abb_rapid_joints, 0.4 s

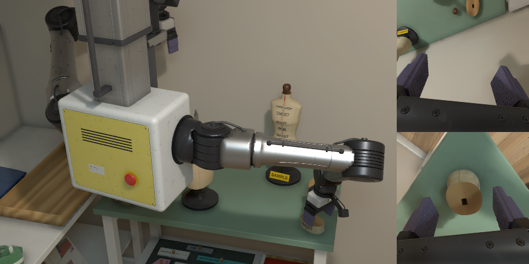R joints 84 74 -123 106 81 -47 -30, 400 -431 59, 6 13 -99, -90 43 0, 81. L joints 125 38 -104 91 114 -93 28, 540 200 518, 9 -4 -100, 39 92 0, 94. Torso joints 442. Base. Camera -1025 -772 1126, 78 42 -46, 46 -89 -4
T_ROB_R: MoveAbsJ [83.6,73.9,-122.6,106.1,80.8,-46.6,-30.2], vmax, fine, tool0;
T_ROB_R: g_MoveTo 81.2;
T_ROB_L: MoveAbsJ [124.6,37.8,-103.9,90.8,114.3,-92.9,28.3], vmax, fine, tool0;
T_ROB_L: g_MoveTo 94.0;
Set_torso [442.3];
Set_base [0.0,0.0,0.0];

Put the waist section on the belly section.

T_ROB_R: MoveAbsJ [83.3,73.6,-122.6,106.1,80.3,-46.3,-29.6], vmax, fine, tool0;
